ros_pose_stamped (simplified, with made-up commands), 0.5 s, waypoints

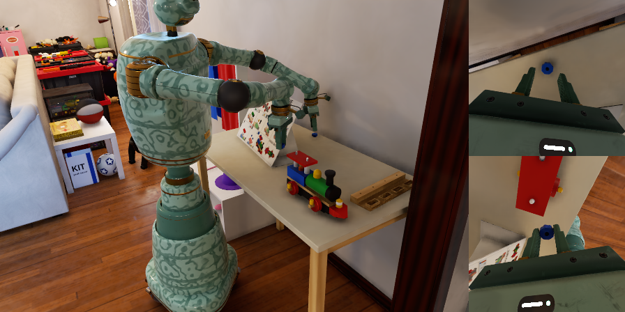R 448 -20 178, 0 0 -100, -25 -97 0, 27. L 525 504 54, 12 3 -99, 26 -97 0, 46. Base. Camera 657 -1221 711, -28 86 -43, 96 28 -6
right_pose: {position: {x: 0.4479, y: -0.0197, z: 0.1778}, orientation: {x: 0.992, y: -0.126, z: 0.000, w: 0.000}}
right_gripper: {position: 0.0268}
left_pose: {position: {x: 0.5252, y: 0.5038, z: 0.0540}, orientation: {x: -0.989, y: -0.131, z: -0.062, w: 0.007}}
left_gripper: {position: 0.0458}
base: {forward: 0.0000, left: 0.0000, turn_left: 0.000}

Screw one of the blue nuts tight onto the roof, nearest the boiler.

right_pose: {position: {x: 0.5263, y: -0.0592, z: 0.1781}, orientation: {x: 0.991, y: -0.131, z: 0.004, w: 0.001}}
right_gripper: {position: 0.0000}
left_pose: {position: {x: 0.5253, y: 0.5039, z: 0.0539}, orientation: {x: -0.989, y: -0.131, z: -0.062, w: 0.007}}
base: {forward: -0.0001, left: 0.0001, turn_left: 0.000}
